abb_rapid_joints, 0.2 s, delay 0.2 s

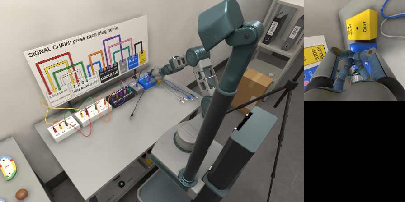R joints 94 -78 43 100 -4 -10 -139, 628 -307 86, 73 -13 -68, -34 78 -52, 7, tips 0 -16 155, 10 0 152, 0 10 153, -15 0 155. Torso joints 588. Base. Camera -173 575 965, 48 -54 -70, -71 -70 6
MoveAbsJ [94.3,-78.3,42.7,100.2,-4.3,-10.2,-139.4], vmax, fine, tool0;
g_MoveTo 6.9;
Set_thumb [0.0,-15.9,155.4];
Set_index [9.6,0.0,152.4];
Set_middle [0.0,9.9,152.7];
Set_ring [-14.8,0.0,154.9];
Set_torso [588.4];
Set_base [0.0,0.0,0.0];

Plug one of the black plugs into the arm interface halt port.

MoveAbsJ [92.1,-76.0,44.3,98.3,-4.1,-6.2,-139.3], vmax, fine, tool0;
g_MoveTo 0.0;
Set_thumb [0.0,1.6,145.2];
Set_index [-11.1,0.0,137.8];
Set_middle [0.0,-11.4,138.1];
Set_ring [12.2,0.0,137.1];
Set_base [0.0,0.1,0.0];
